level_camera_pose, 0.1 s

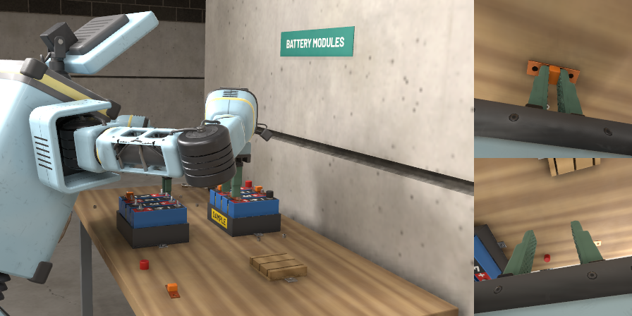R -7 299 1267, 0 100 -1, 42 0 -91, 48. L -242 478 1913, 0 100 -1, -46 0 89, 13. Base. Camera 495, 0 17 98, 100 -3 0
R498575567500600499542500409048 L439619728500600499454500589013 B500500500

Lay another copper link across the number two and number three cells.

L440617726500600499454500589000
